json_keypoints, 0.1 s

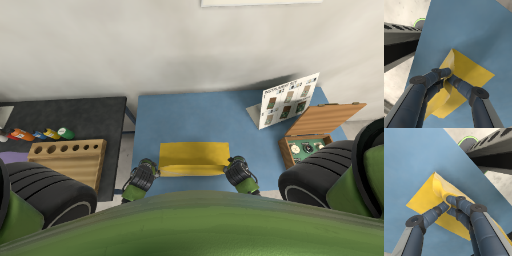R 209 -208 159, 4 13 -99, -71 70 7, 0, tips 0 -6 145, 12 5 147, -12 3 146. L 219 182 156, -1 -14 -99, 92 38 -6, 0, tips 0 5 145, 12 -3 145, -12 -3 147. Base. Head -4 66. Camera 86 -2 999, 41 -3 -91, -7 -100 0
{"right": {"points": [204.4, -223.4, 277.7, 215.8, -214.8, 158.1, 201.7, -200.8, 159.4], "thumb": [0.0, -6.2, 144.8], "index": [11.5, 5.0, 146.6], "middle": [-11.5, 2.7, 145.6]}, "left": {"points": [219.6, 199.4, 275.0, 227.8, 186.1, 155.6, 209.3, 178.6, 156.8], "thumb": [0.0, 5.0, 145.2], "index": [11.5, -2.7, 145.3], "middle": [-11.5, -3.4, 146.9]}, "base": [0.0, 0.0, 0.000], "head": [-0.069, 1.151]}

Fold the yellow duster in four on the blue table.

{"right": {"points": [273.5, -215.5, 261.7, 281.7, -220.4, 141.6, 266.1, -207.9, 141.7], "thumb": [0.0, 19.1, 129.2], "index": [11.5, -16.8, 135.0], "middle": [-11.5, -15.6, 135.6]}, "left": {"points": [285.1, 180.0, 259.9, 294.7, 180.3, 139.9, 275.5, 174.6, 140.0], "thumb": [0.0, -21.0, 128.9], "index": [11.5, 14.9, 135.2], "middle": [-11.5, 18.0, 134.9]}, "base": [0.1, 0.1, 0.000]}
